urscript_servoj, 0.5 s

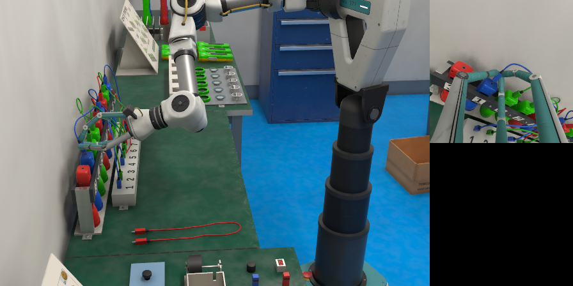R joints 85 25 -127 94 13 -87 -150, 766 -192 208, 83 -45 -34, -42 -89 15, 6, tips 0 -14 199, 6 4 197, -7 4 198. Torso joints 448. Base. Camera 1041 1111 863, -41 -79 -45, -89 46 0
servoj([1.4846, 0.4433, -2.2119, 1.6387, 0.2324, -1.5117, -2.6151])
rq_move(246)
set_thumb([0.000, -0.014, 0.199])
set_index([0.006, 0.004, 0.197])
set_middle([-0.007, 0.004, 0.198])
set_torso([0.448])
set_base([0.000, 0.000, 0.0000])

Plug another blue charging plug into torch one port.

servoj([1.4799, 0.4481, -2.2023, 1.6545, 0.2517, -1.5054, -2.6176])
rq_move(233)
set_thumb([0.000, 0.013, 0.188])
set_index([-0.006, -0.014, 0.190])
set_middle([0.004, -0.015, 0.190])
set_base([0.000, 0.000, -0.0002])
